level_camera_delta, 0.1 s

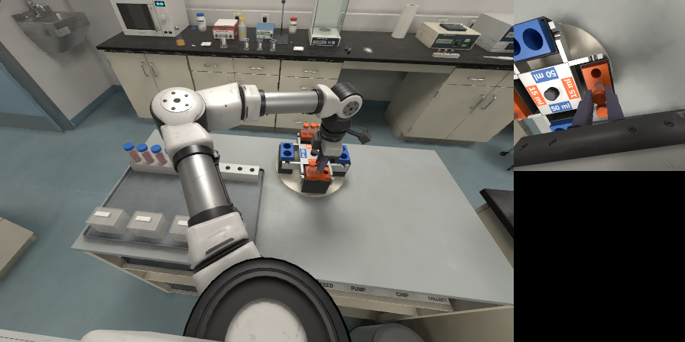R 204 472 423, 0 100 0, -7 0 -100, 20. Base. Head 6 50. Camera 611, 0 77 64, 100 0 0

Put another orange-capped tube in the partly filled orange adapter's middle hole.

R499502500500500500514 B500500500
